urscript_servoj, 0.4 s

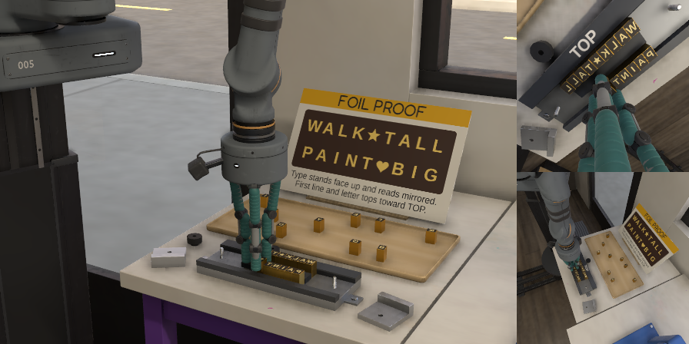R joints -18 -21 65 125 2 -12 -70, 418 221 44, 0 1 -100, 92 39 1, 20. Torso joints 867. Camera 1333 -431 587, -77 55 -34, 58 81 -1
servoj([-0.3141, -0.3721, 1.1311, 2.1897, 0.0325, -0.2158, -1.2146])
rq_move(214)
set_torso([0.867])

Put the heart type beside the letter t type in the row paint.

servoj([-0.3160, -0.3690, 1.1509, 2.1705, 0.0334, -0.2168, -1.2078])
rq_move(222)
